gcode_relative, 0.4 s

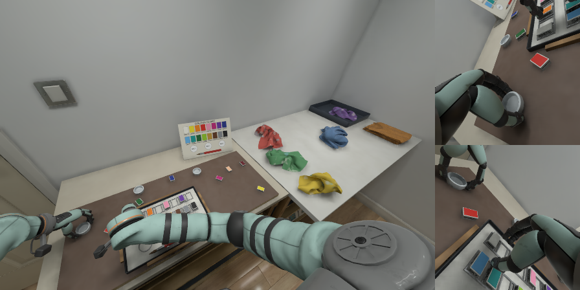R 480 60 63, 13 0 -99, 99 2 13, 37, tips 13 14 104, 17 64 106, 3 64 105. L 557 223 34, -1 0 -100, -70 71 0, 38, tips 13 -14 105, 18 -65 106, 3 -65 106. Base. Camera 115 -41 627, 67 -41 -62, -49 -87 4

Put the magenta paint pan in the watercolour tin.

T1 G91 G1 X11.3 Y-84.1 Z14.4 A-0.2 B1.7 C7.8 S37.4
T2 G91 G1 X-17.7 Y-30.5 Z27.3 A-0.3 B-0.4 C0.0 S34.3
T2 M100 (thumb) -0.9 0.6 0.2
